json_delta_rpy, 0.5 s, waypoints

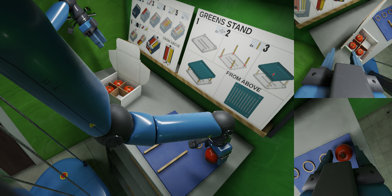R 526 -510 45, 27 -13 -95, -44 -90 0, 70. L 546 210 236, 38 -46 -80, -77 -63 0, 50. Base. Camera 75 -508 631, 57 46 -68, 68 -73 7

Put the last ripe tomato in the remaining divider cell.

{"right": {"position": {"x": -0.3, "y": 0.1, "z": 0.4}, "grip": 0.69}, "left": {"position": {"x": 0.0, "y": 0.2, "z": -0.2}, "rotation": {"roll": 0.1, "pitch": 0.1, "yaw": 0.1}}, "base": {"forward": 0.1, "left": 0.1, "turn_left": 0.0}}
